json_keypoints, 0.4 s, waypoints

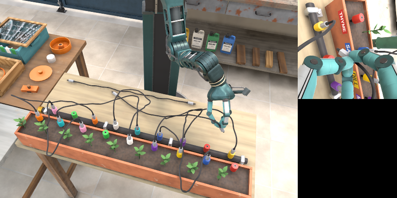R 581 196 183, 74 6 -67, 44 -80 41, 0, tips 0 2 143, 10 6 151, -10 6 151. Base. Camera 1106 -78 982, -63 0 -78, 0 100 0
{"arm": {"points": [492.2, 189.4, 263.5, 577.0, 204.4, 179.3, 585.7, 188.4, 187.6], "thumb": [0.0, 1.7, 142.9], "index": [10.0, 5.8, 150.9], "middle": [-9.8, 5.7, 150.7]}, "base": [0.0, 0.0, 0.000]}

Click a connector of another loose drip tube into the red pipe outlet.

{"arm": {"points": [515.7, 187.0, 218.6, 581.2, 184.0, 112.1, 619.2, 149.1, 159.6], "thumb": [0.0, 22.8, 124.6], "index": [-32.4, -19.2, 99.3], "middle": [32.6, -18.8, 100.0]}}
